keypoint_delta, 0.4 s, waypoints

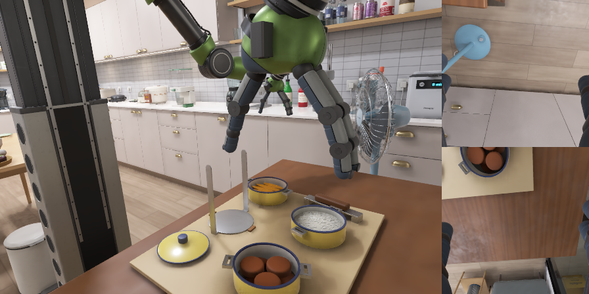R 63 90 299, -1 100 1, 76 1 -65, 126, tips 0 -75 146, 12 74 147, -12 74 147. L 231 183 1212, 0 100 0, -76 0 65, 126, tips 0 75 145, 12 -74 147, -12 -74 147. Base. Camera 383, -2 27 96, 100 6 0

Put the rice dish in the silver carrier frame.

R500498504500501498500500498 L500502503500499500500499500 B499503500
